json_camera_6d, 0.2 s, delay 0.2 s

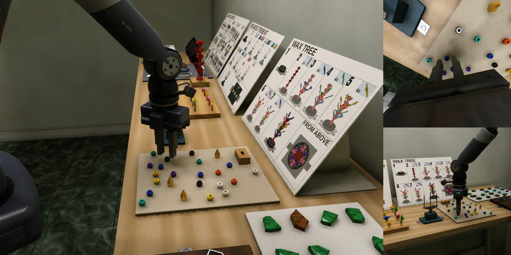R -63 59 769, 1 91 42, 89 19 -42, 24. Base. Camera 420, -1 -90 -43
{"arm": {"position": [-0.063, 0.059, 0.769], "rotation": [0.461, -0.380, 0.802, 0.887, 0.190, -0.420], "gripper": 0.024}, "base": [0.000, 0.000, 0.000]}

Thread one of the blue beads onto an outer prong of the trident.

{"arm": {"position": [-0.062, 0.060, 0.770], "rotation": [0.460, -0.381, 0.802, 0.888, 0.189, -0.419], "gripper": 0.024}, "base": [0.000, 0.000, 0.000]}
